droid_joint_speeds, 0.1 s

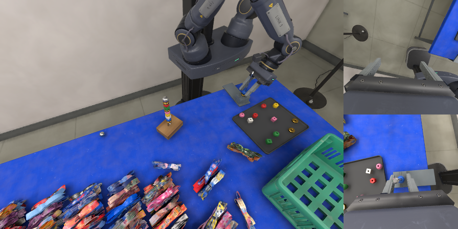R joints -30 47 -4 101 -40 69 -25, 408 -125 72, -10 -49 -87, -98 18 0, 33. L joints 11 7 -3 79 -19 90 -14, 406 400 323, 0 0 -100, 0 -100 0, 110. Torso joints 537. Base. Camera 698 -641 607, -54 25 -80, 51 86 -8

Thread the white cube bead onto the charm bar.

[-0.06, 0.04, 0.03, -0.09, 0.06, 0.09, 0.01, 0.70, 0.00, 0.00, 0.00, 0.00, 0.00, 0.00, 0.00, 0.00, 0.000, 0.000, 0.000, 0.00]
